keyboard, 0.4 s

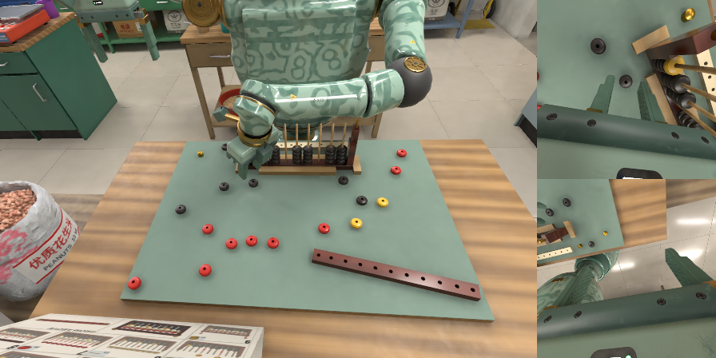R -324 248 627, 0 100 0, -100 0 7, 110. L -82 490 499, -19 96 18, 70 1 71, 36. Base. Camera 563, -6 73 69, 100 8 0

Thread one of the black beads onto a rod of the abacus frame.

L> d2 f33
